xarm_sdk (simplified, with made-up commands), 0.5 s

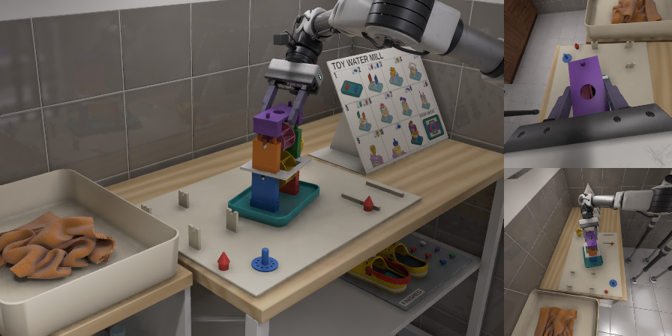R 716 211 215, -11 69 -71, 99 16 0, 56. Base. Camera 27 1183 590, 57 -73 -38, -78 -62 2
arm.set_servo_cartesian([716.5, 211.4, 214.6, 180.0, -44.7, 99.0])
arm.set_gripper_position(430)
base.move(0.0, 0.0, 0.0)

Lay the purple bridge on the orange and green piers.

arm.set_servo_cartesian([716.5, 211.5, 207.5, 180.0, -44.7, 99.0])
arm.set_gripper_position(384)
base.move(0.0, 0.1, 0.0)
